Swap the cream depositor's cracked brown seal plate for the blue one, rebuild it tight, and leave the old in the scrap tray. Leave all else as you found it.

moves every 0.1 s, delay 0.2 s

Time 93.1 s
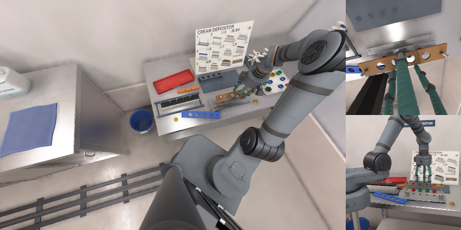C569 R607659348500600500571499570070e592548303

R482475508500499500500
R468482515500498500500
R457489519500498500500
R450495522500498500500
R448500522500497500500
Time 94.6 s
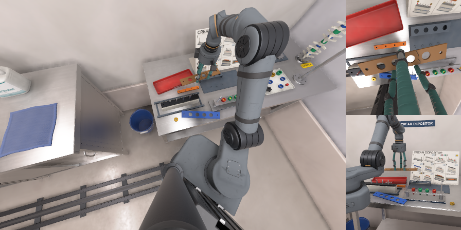C569 R545649375500600500563500578070e555554321

R453521521501498500500
R455523521501498501500
R457528520501498501500
R461531518501498500500
R472531513501498500500
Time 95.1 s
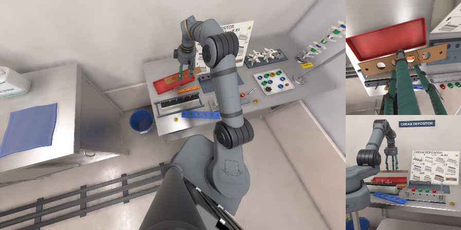C569 R519660386500600499560501580070e536569333

R484527508
R496517505
R500509502
R501504501
R500503500
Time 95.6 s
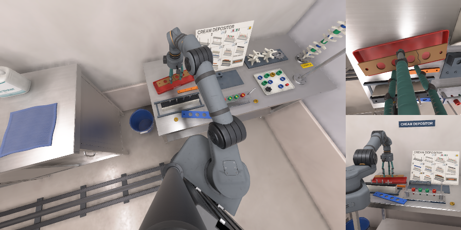C569 R506674392500600499558500582070e526585339

hold
hold
hold
R501509500
R501519500500500501500
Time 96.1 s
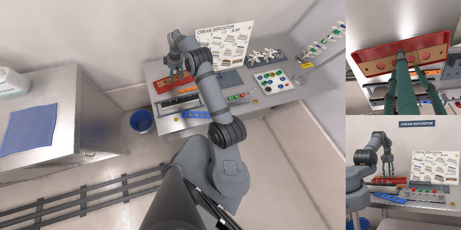C569 R506676392500600500558500582070e526586339

R500524500
R500521501
R500515501
R500509500
hold
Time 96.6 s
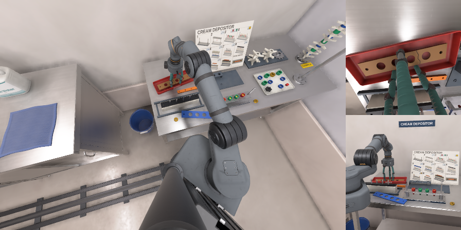C569 R506686392499600499558501582070e526591341

hold
R500502500500500500510
R500502500500500500508
hold
hold
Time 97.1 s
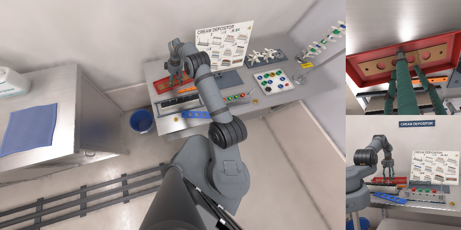C569 R506687393499600500558500582073e526592341

R500498500
R500487500
R501475499500500500505
R504462495500501500500
R507456489500502500500
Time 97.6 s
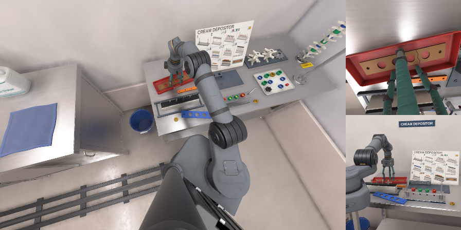C569 R506683392499600500558500582079e526591340

R513457479501504500500
R519464469501506500500
R525472461501507501500
R529481456501508501500
R530489453500509500500
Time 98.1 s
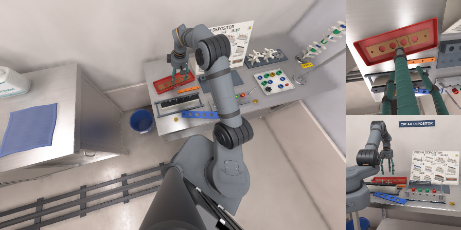C569 R512663382499600503563499577086e533569331

R530494452500509500500
R530499451501508501500
R531503452501508501500
R531507452500509501500
R530510452500509501500
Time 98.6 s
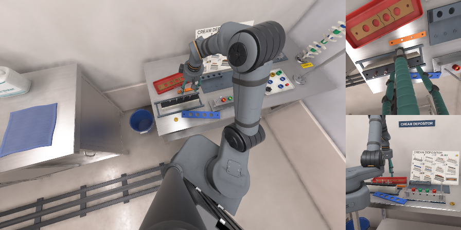C569 R528658357497600508574497567086e548549311

R530513453500509500500
R530516454501508500500
R529521456501508501500e517499484
R527525459500507501500e516506489
R520526470500505501500e510512496
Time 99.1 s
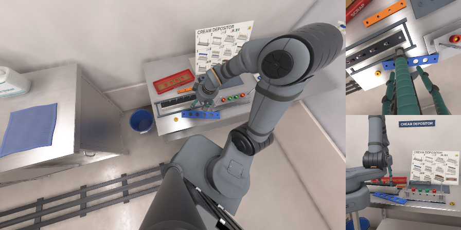C569 R544665332497599511584496554086e559542297

R512524481500504500500e505516498
R504518491e500515501
R500512496e499510502
R499507500e500505502
Re500503501
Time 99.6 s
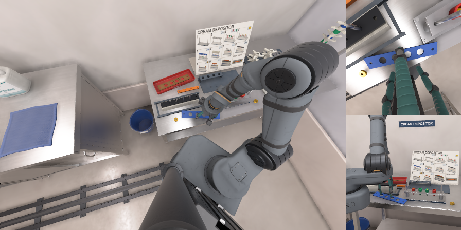C569 R551677320497599512588497547086e564548293

hold
hold
hold
R499511501501500500500
R498520502502501500500
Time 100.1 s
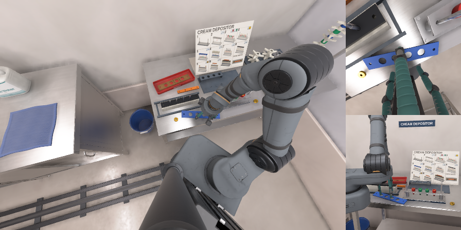C569 R551678320497599512588497547086e564549293

R499519501
R499513501
R499508501
R500504501500500500472
R500501500
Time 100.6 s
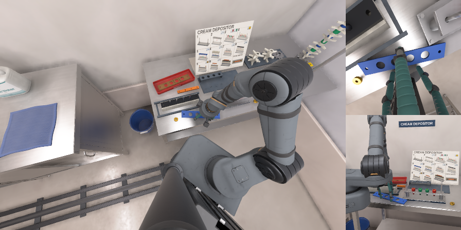C569 R550686321497599514588496546086e563557293

R500501500
hold
hold
hold
hold
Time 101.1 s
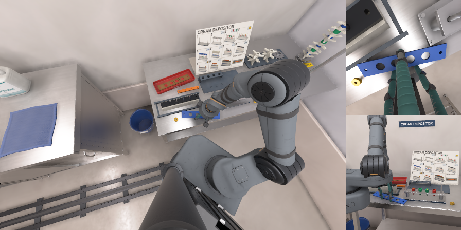C569 R550686321497599514588496546072e562558293

hold
R500488499
R501473499
R505459502
R509451504499499499500e519463479
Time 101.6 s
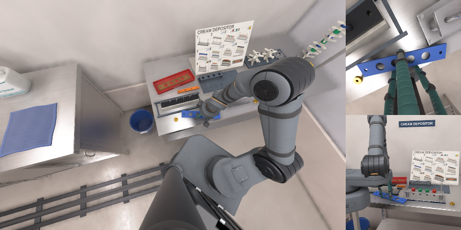C569 R550683321497599514588496547071e563556293

R514448507498497499500e528472469
R519448508498496500500
R527452512498496500500
R533458517498496499500
R539464520498495498500
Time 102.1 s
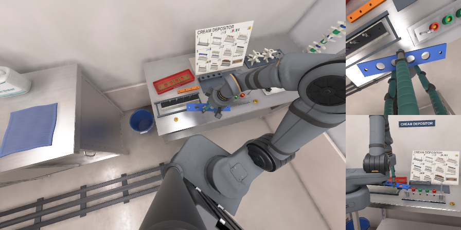C569 R559655325497599511586497551071e577539279

R543470521498494498500
R547477523497493498500
R549484525497493498500
R551491526497493498500
R551496525497493498500
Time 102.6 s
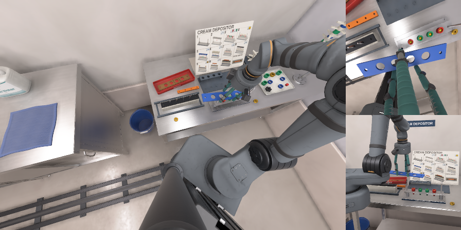C569 R583640336498600505579498561071e586539280

R548505523498493498500
R542514521499494498500
R529520514499496498500
R515522507500498498500
R505517503
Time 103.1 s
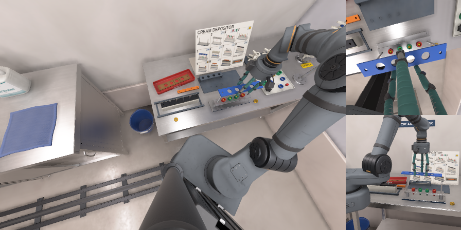C569 R605643346499600500572501569070e593545291

R500510501
R500504501
R500502500
hold
hold
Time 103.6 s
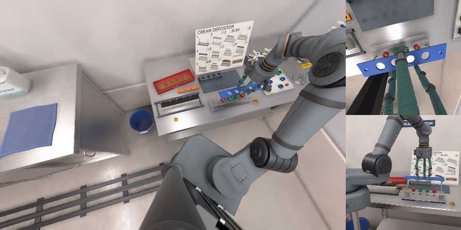C569 R607650347501600500571499570070e595549296

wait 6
R499501501
R499503502
R499507501500499500500
R500510500
R500511500
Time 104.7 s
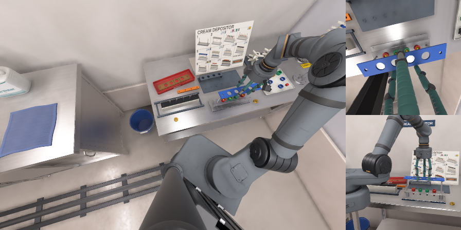C569 R607651348501600501571499570070e595549297

R500511500
R500511500
R500510500
R500506500
hold
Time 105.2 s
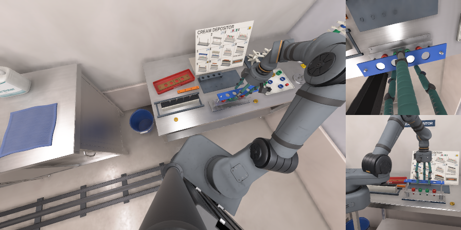C569 R607657348500600500571499571070e596551299

hold
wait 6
R499500499
R499499499499501502500
hold
R499500500500501501500
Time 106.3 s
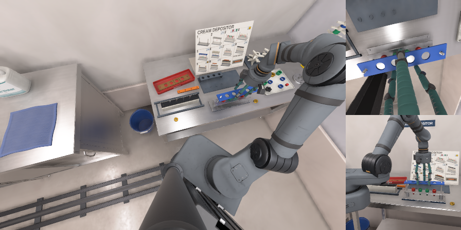C569 R607658348502600501571498571070e596551299

hold
R500500499
R500501500
hold
R500501500500500500500
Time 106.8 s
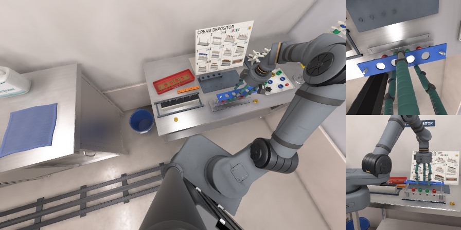C569 R607658348500600501571499570070e596551299

hold
hold
hold
R500511500
R500523500
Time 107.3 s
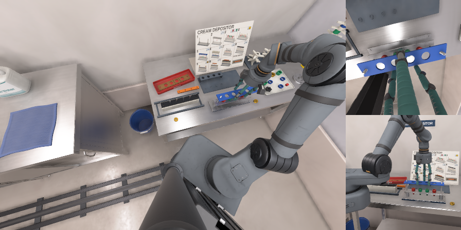C569 R607658348500600500571499570070e596552299

R500526500
R500522500
R500517499
R499514500
R499511500
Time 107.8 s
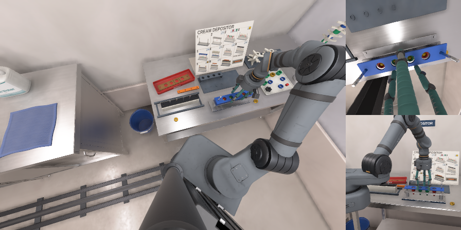C569 R607669348500600500571500570070e597556304

R500508500
hold
hold
R500501500
hold
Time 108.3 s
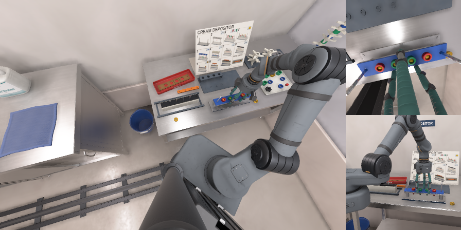C569 R607673348500600501571500570070e598559306

R500501500499500499513
hold
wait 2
R500498500
R499489500
R496479499
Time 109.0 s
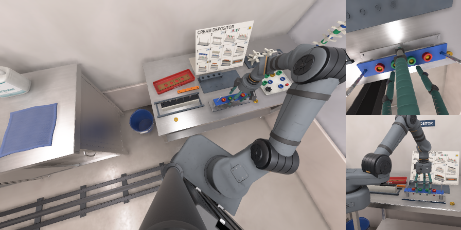C569 R607674348500600500571500570084e598559306

R486472495
R474470492
R462472489
R454476487
R449481488
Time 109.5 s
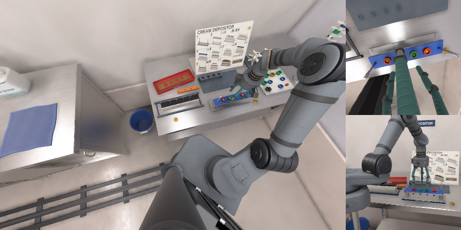C569 R601663346501600500571499570084e593552300

R447485489e477492486
R446488491e477494490
R446490493500499501500
R444492496
R443494497
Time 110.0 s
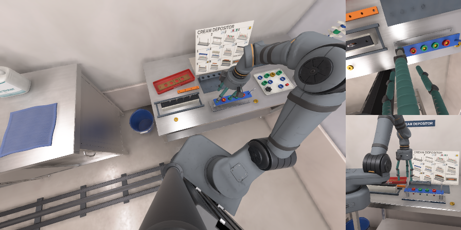C569 R574652340501600501572499570084e580545292

R444496499
R445498501
R444501503
R444504506
R446508507
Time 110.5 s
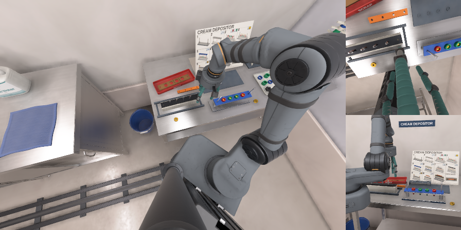C569 R544649339501600501571499571084e565544294

R451512508
R463516507
R478518505
R491515502
R498509501
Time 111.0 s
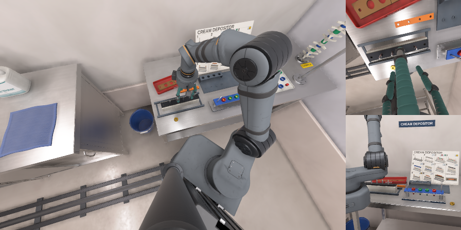C569 R517654343501600500571499570084e547550303

R500505500
hold
R501501500
hold
hold
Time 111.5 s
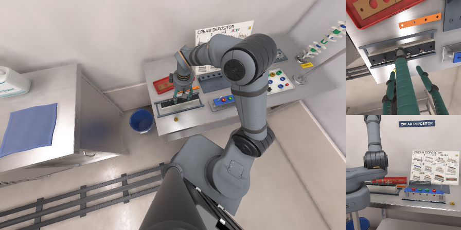C569 R514659344500600500571500571084e545552305

hold
R500511500
R500523501
R501534501
R501539501500499500500
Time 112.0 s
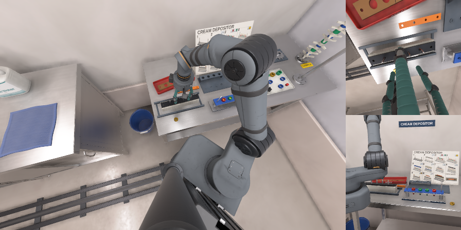C569 R515661344500600501571500571084e544553306

R500536501
R500528501
R500518500
R500510500
R500505500
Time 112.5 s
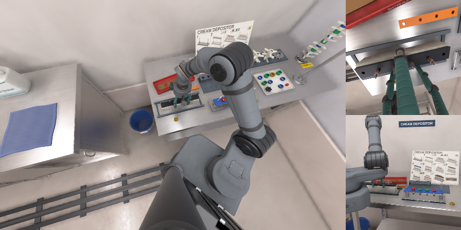C569 R515679344501600500570500571084e540562312

R500503500500500500474
hold
R500501500
hold
hold
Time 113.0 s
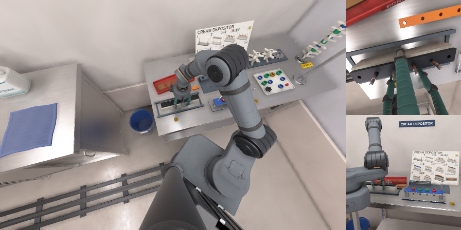C569 R515682344500600500570500571077e539564313

hold
hold
R501489499
R503475499
R509458502
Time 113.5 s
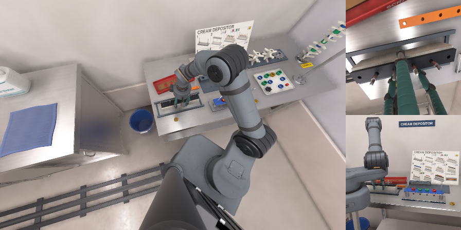C569 R515682344500600501570499571071e539564313

R518446501
R528446502
R536453502
R542461502
R545464503
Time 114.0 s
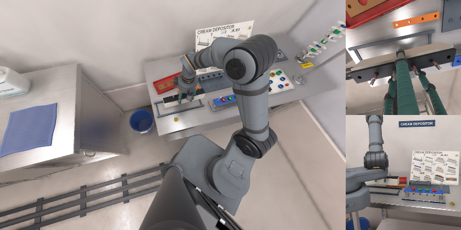C569 R522663344500600500570500571071e549552306

R547468503
R549471503501501500500
R551474502
R552476502
R553479503
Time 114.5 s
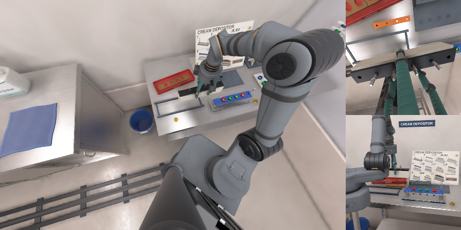C569 R547646345500600500570500571071e566544297

R553482503
R554484503
R554486503
R554489503
R554493503
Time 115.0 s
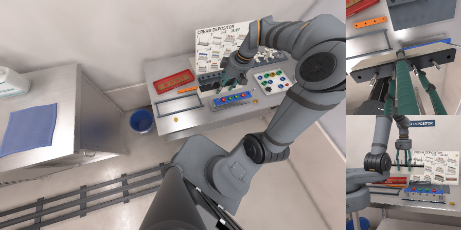C569 R575637346500600500570500571071e580542291

R551499502
R545504502
R530510501
R514513501
R503511500
